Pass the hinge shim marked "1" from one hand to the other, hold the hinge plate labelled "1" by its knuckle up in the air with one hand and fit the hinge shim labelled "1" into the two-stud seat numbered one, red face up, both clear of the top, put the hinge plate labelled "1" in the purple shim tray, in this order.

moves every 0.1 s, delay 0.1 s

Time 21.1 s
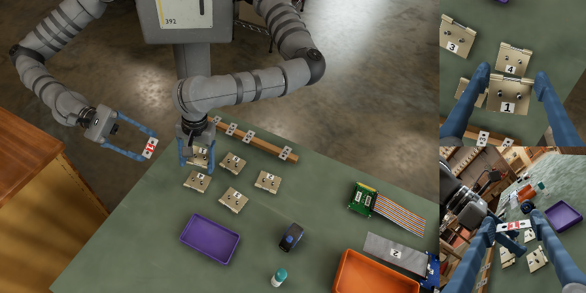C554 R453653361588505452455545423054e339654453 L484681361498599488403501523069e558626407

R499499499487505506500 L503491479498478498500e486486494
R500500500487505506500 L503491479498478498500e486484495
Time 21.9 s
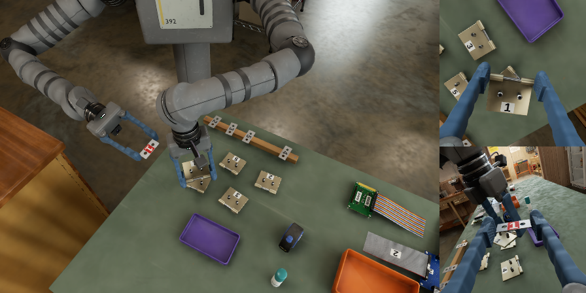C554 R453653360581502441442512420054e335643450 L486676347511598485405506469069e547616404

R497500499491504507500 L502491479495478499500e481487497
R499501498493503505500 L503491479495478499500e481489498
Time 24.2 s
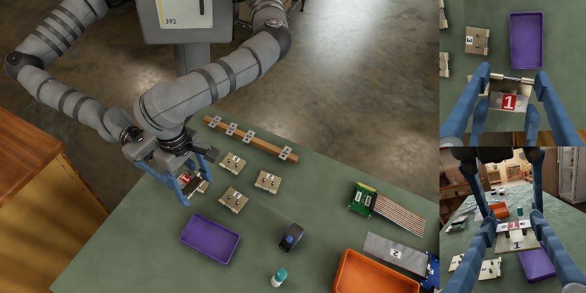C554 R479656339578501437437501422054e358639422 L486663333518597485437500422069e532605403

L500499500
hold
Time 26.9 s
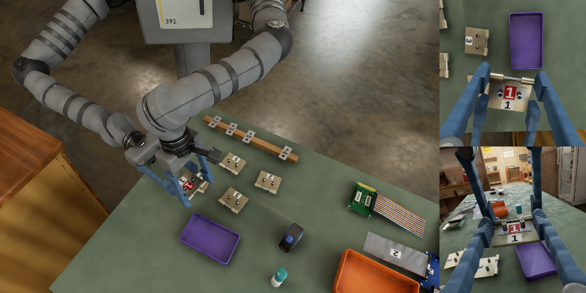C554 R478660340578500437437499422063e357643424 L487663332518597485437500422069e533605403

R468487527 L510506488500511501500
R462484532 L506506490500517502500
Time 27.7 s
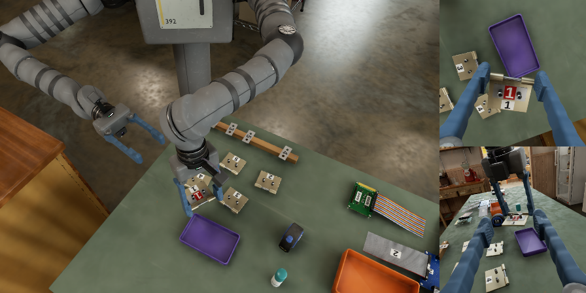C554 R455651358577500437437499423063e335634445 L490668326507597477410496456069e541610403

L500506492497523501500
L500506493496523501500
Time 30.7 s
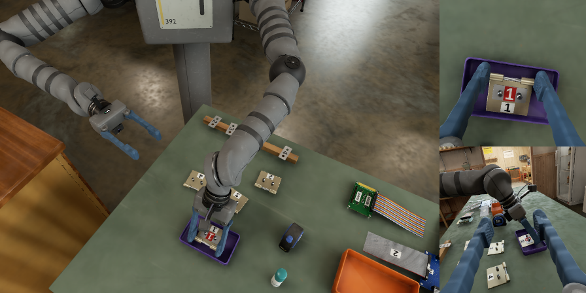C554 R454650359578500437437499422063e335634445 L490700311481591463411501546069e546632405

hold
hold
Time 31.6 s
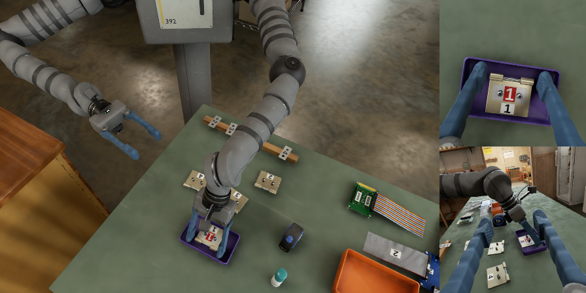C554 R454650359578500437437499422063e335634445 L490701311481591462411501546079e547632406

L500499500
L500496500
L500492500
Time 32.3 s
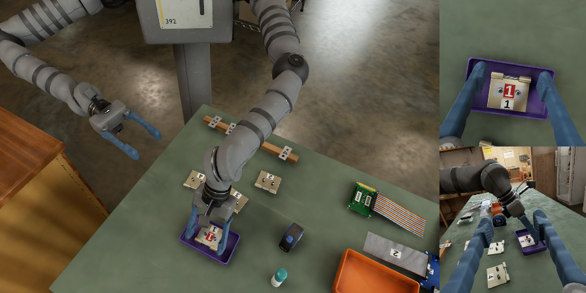C554 R454650359578500437437499422063e335634445 L491693312481590462411501546079e550629406

L506454522
L506455524
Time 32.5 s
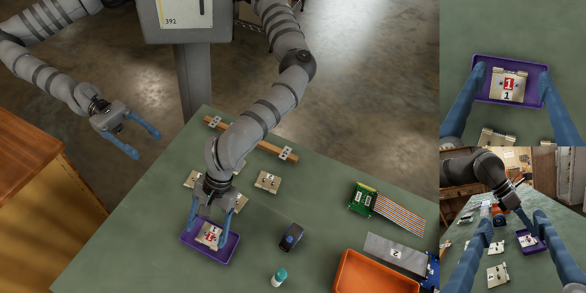C554 R454650359578500437437499422063e335634445 L492685315481590461411501546079e555625406

L505462521
L504471516
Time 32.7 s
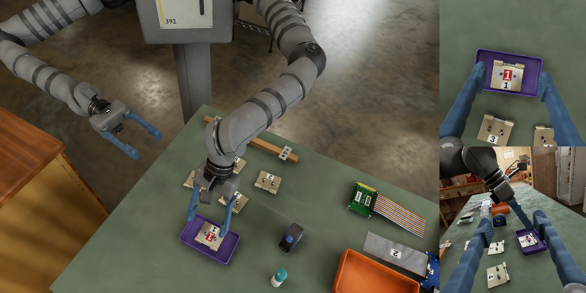C554 R454650359578500437437499422063e335634445 L493677319481590461411501546079e560621407

L502484510
hold
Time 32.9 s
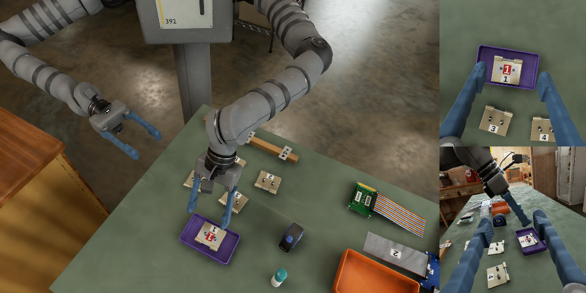C554 R454650359578500437437499422063e335634445 L493674321481590461411501546079e562619408

hold
L500499500
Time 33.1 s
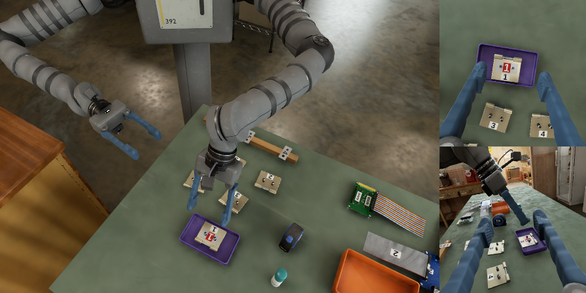C554 R454650359578500437437499422063e335634445 L493673322481590462411501546079e562619408

hold
hold
hold
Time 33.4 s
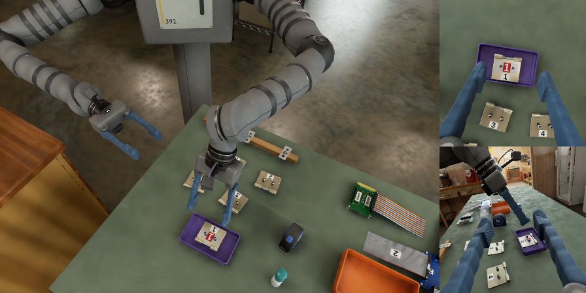C554 R454650359578500437437499422063e335634445 L493673322481590462411501546079e562618408

hold
hold
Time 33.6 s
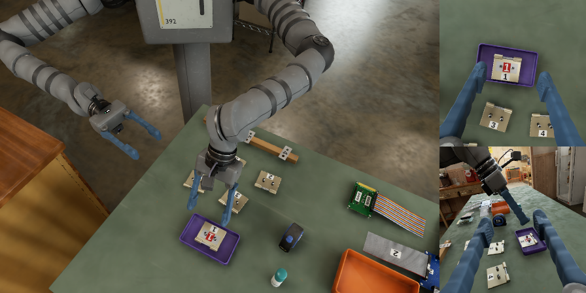C554 R454650359578500437437499422063e335634445 L493673322481590462411501546079e562618408

hold
hold
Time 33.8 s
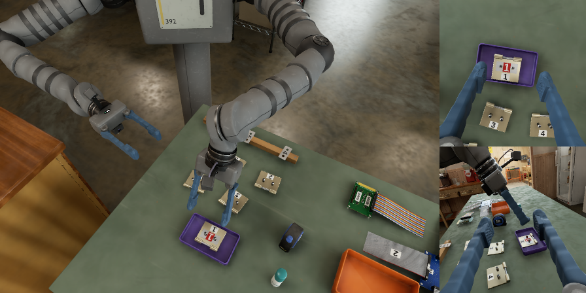C554 R454650359578500437437499422063e335634445 L493673322481590462411501546079e562618408

hold
hold
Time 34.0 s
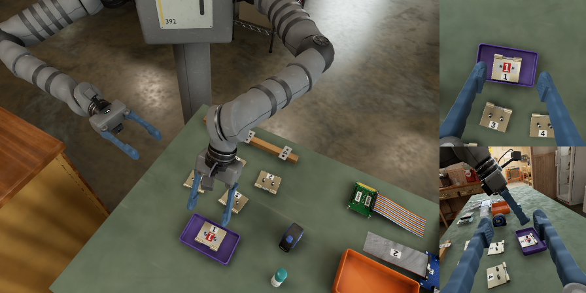C554 R454650359578500437437499422063e335634445 L493673322481590462411501546079e562618408

done
